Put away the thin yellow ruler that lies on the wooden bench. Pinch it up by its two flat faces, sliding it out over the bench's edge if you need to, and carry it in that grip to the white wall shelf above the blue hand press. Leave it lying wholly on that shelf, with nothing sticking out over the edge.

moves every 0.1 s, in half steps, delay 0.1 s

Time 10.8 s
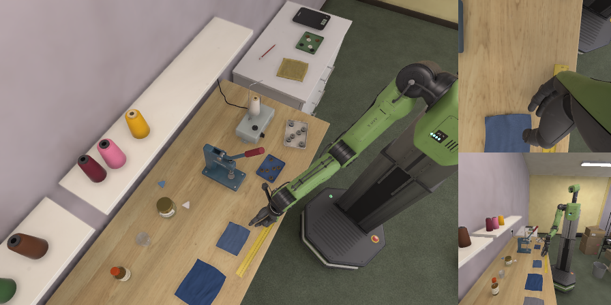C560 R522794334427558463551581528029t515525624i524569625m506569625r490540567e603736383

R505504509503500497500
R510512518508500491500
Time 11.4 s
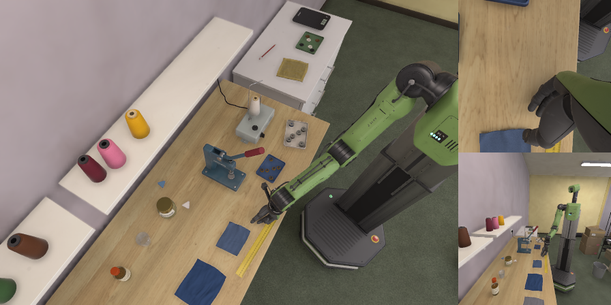C560 R525799339431565468556576533029t515525624i524569625m506569625r490540567e602736384

R503512503
hold
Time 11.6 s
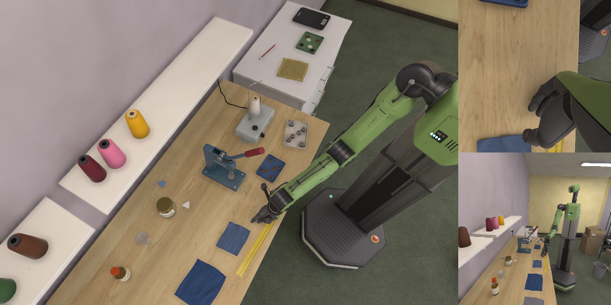C560 R525801339432567469558574533029t515525624i524569625m506569625r490540567e602735383

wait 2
R500502500
R500506500
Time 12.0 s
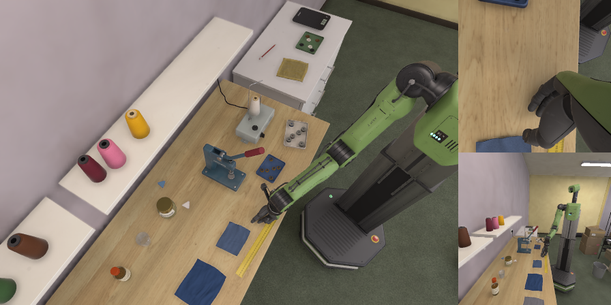C560 R525801339432567469558574533029t515525624i524569625m506569625r490540567e602735383

R500510500
R500512500
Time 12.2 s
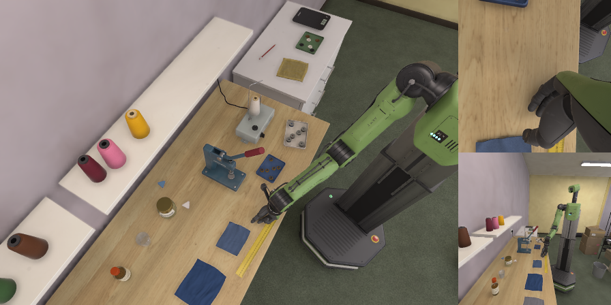C560 R525801339432567469558575533029t515525624i524569625m506569625r490540567e601735383

R500512500
R500514500
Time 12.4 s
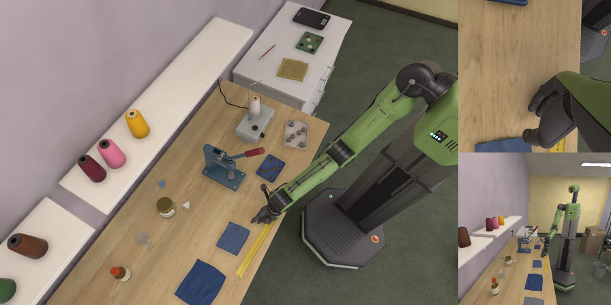C560 R525803339432567469558574533028t515525624i524569625m506568625r490540567e601735383

R500500500m500503501
hold
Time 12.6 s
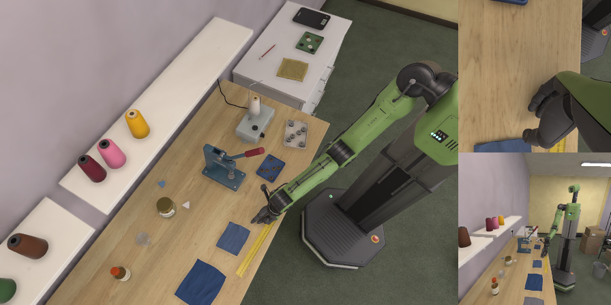C560 R525803340432567469558574533027t515525624i524569625m506565624r490540567e601734382

Rm500505502
hold
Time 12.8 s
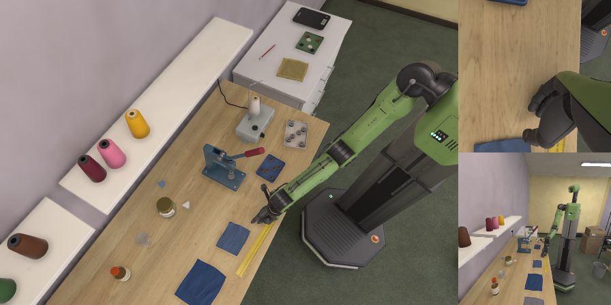C560 R525803339432567469558574533028t515525624i524569625m506567625r490540567e601735383

hold
Rm501503501
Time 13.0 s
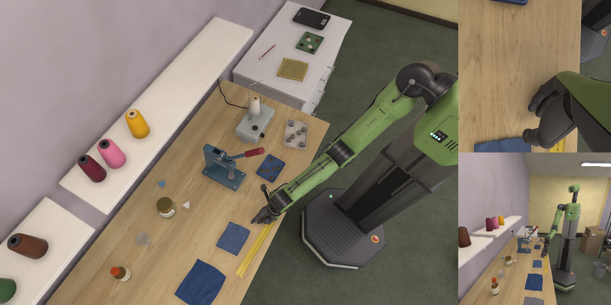C560 R525802339432567469558574533028t515525624i524569625m506568625r490540567e601735383

Rm501504501
R508502498500498500500
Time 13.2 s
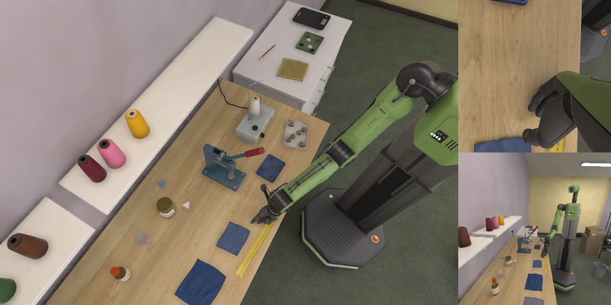C560 R525802339432567469558574533028t515525624i524569625m506568625r490540567e601735383

R515500495499498498500
R526500489497498499500
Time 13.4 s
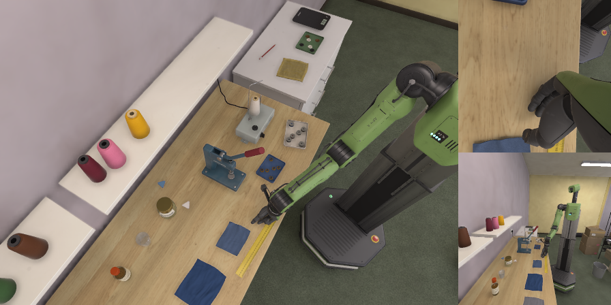C560 R526802339433567468558574533028t515525624i524569625m507568626r490540567e601735383

R533502485496498499500
R536502480495498497500m499503500
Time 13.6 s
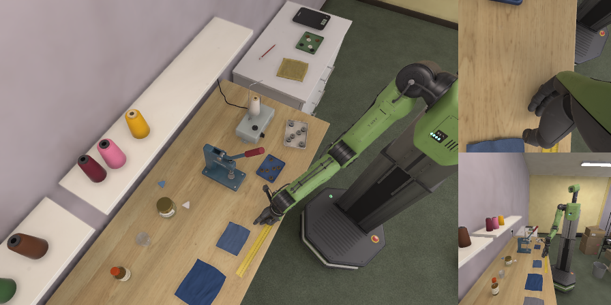C560 R529802338433567467558574533029t515525624i524569625m507569626r490540567e603736383

R537502477495498497500
R533502479495498497500
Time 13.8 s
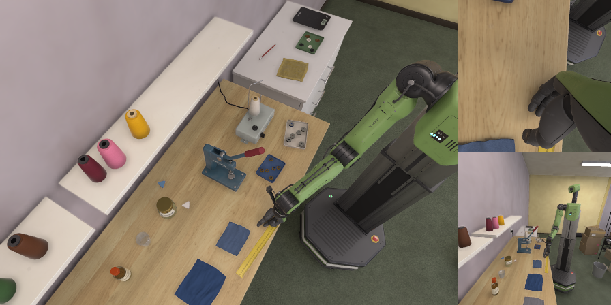C560 R532802336434567466559574532029t515525624i524569625m507569625r490540567e606737383

R530502482495498497500
R526502483497498497500
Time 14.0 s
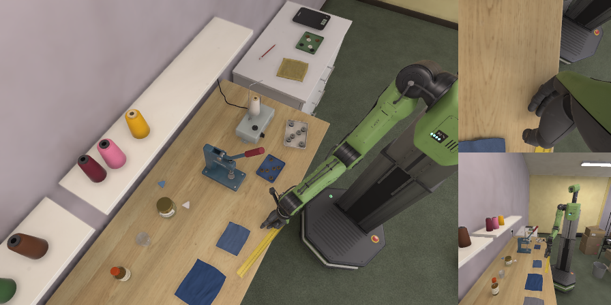C560 R535802334435567464559574531029t515525624i524569625m506569625r490540567e609738383

R520500485497498499500
R511496490
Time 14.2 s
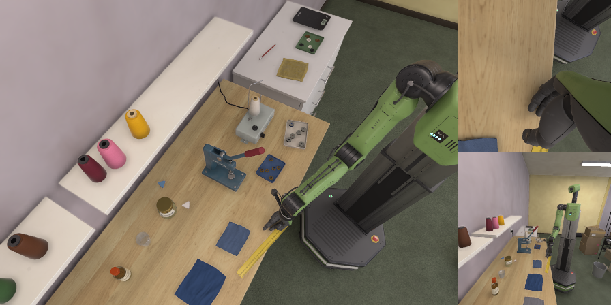C560 R538802332436567463560574531029t515525624i524569625m506569625r490540567e610739382

R503490497
R499488498500500500500
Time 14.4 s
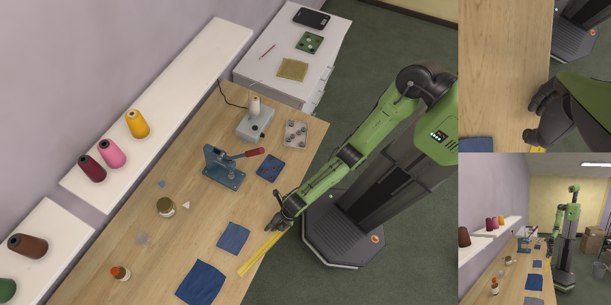C560 R539802331436567462559574531030t515525624i524569625m506571626r490540567e611739382

Rm500498500
hold
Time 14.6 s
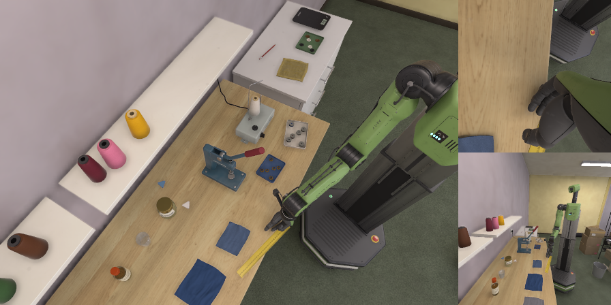C560 R539801331436567462560574531030t515525624i524569625m506572626r490540567e612739382

R500500500
Rm500499500
R508494493493500504500
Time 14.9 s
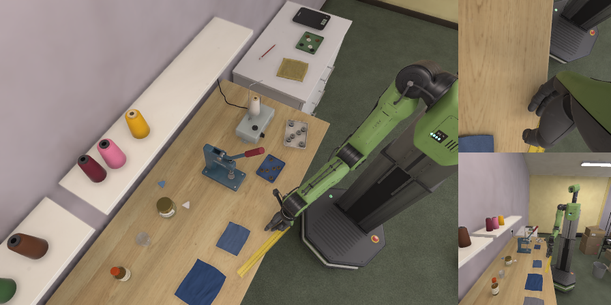C560 R539801331436567462560574531029t515525624i524569625m506570626r490540567e611739382

R520488485485502511500
R539484477476502516500
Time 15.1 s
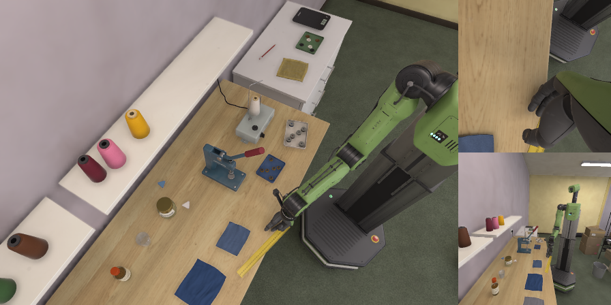C560 R539800331435566461559575530029t515525624i524569625m506569626r490540567e612740382

R550486473471502520500
R556494471469502521500
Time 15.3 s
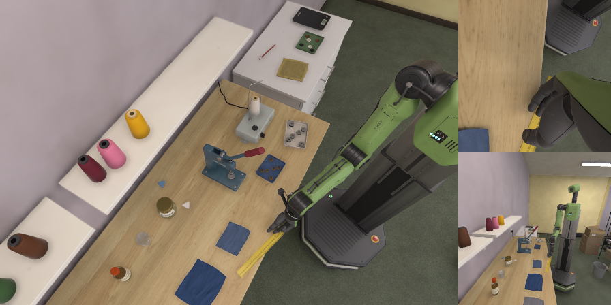C560 R542799328432559457555581523029t515525624i524569625m506569626r490540567e619742385

R555506474469502521500
R553524481470502523500
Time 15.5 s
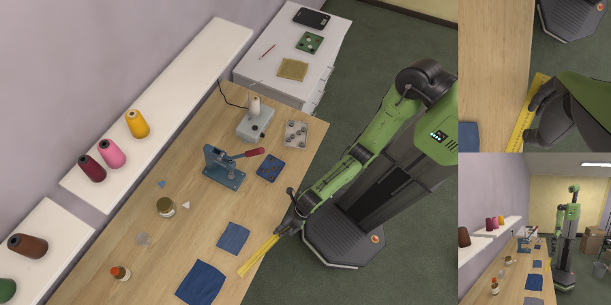C560 R548797325427548451549586513029t515525624i524569625m506569626r490540567e627744387

R548540493473504521500
R538552507478504524500
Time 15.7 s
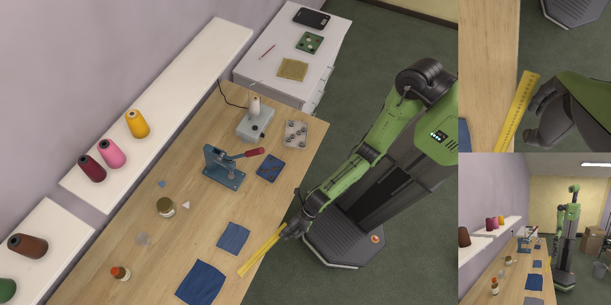C560 R553799323423537447542591503029t515525624i524569625m506569626r490540567e635745389

R521556518480504528500
R502546533486504528500
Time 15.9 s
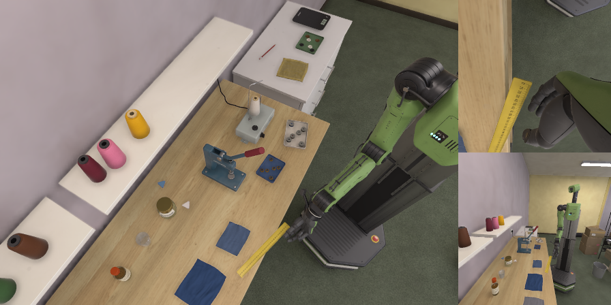C560 R557804323420526446534594495029t515525624i524569625m506569626r490540567e641746392

R486530542492502526500
R481514538494500521500
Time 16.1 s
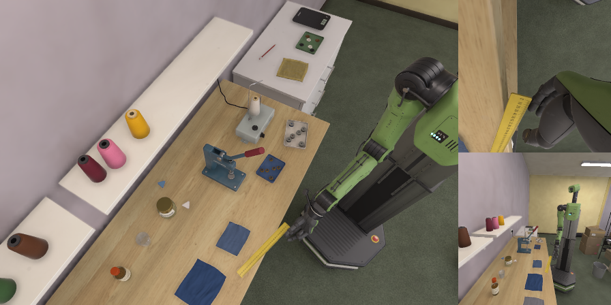C560 R558808326417515446525596489029t515525624i524569625m506569626r490540567e642746395

R487506530497500516500
R491500518499500509500
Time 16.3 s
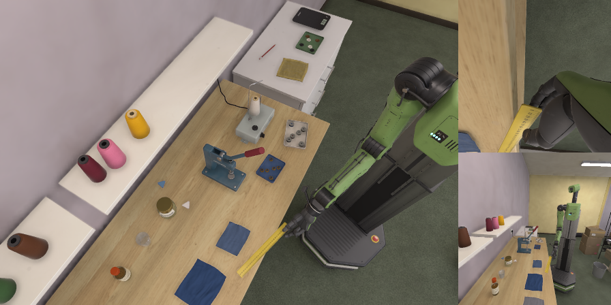C560 R556810330416507446517598487029t515525624i524569625m506569626r490540567e642746398

hold
hold
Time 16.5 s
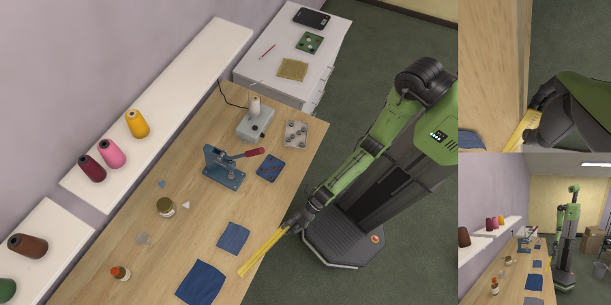C560 R555810333416504446513598486029t515525624i524569625m506569626r490540567e642747399

hold
hold
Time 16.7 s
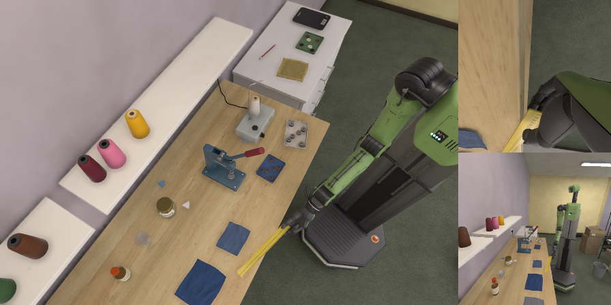C560 R555810333416504446513598486029t515525624i524569625m506569626r490540567e641747399

Rt500502500i500498500m500497500
R500500500t500504500i500496500m500494500
Rt500504500i500495500
